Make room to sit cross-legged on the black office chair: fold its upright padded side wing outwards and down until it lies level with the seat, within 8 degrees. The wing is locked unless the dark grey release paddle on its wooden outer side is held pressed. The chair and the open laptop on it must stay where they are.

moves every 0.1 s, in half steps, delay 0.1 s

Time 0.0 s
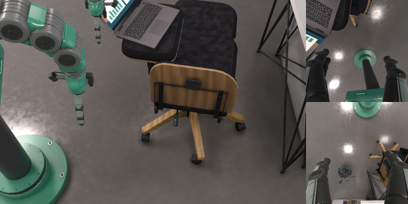C555 R442728407500600500501500600126t500425646i512574647m488574647e382641402 L441751517500600500499500400126t500575645i512426647m488426647e383656516

hold
R507502506504508495500 L497498510500498500500
R518508516508520488500 L491494524500496500500
R530516527515534477500 L483490543500492500500
R536524540523546469500 L476486560500486500500
R539528545528554467500 L472484567500484500500
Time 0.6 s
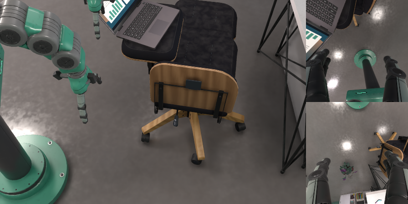C555 R447730411512599507518491598126t500425646i512574647m488574647e380641401 L439749524500600500504500400126t500575645i512426647m488426647e382654519

R542526548529558465500 L472482569500486500500
R544526548531558465500 L474482569502486501500
R542528548533558466500 L474484569502484501500
R543528546533558464500 L471484571499484502500
R542530543533558464500 L472484569499486502500
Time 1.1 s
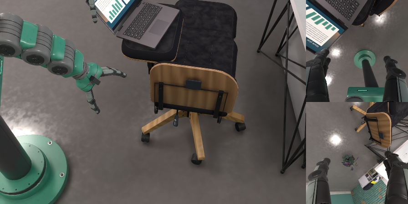C555 R461737424548586515556456570126t500425645i512574647m488574647e373645405 L432745543500600500519500402126t500575645i512426647m488426647e375651531

R542532543533556464500 L473486563502486501500
R542530543534556462500 L478488556502488501500
R540528543534554462500 L483490545500490500500
R538530540534552462500 L487492532500494500500
R538528540533550466500e528556598 L490494520500496500500
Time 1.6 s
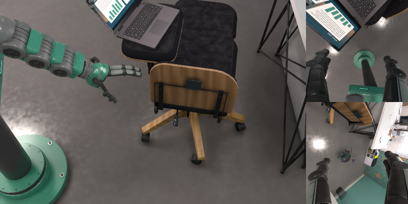C555 R475745436581559504558419515126t500425645i512574647m488574647e376657428 L426741558500600500530500404126t500575645i512426647m488426647e369648542

R531526536531548478500e524550603
R531520536533546487500e519542606
R531522538534544491500e519542601
R532520540535542495500e518538589
R533518543538536498500e522528567
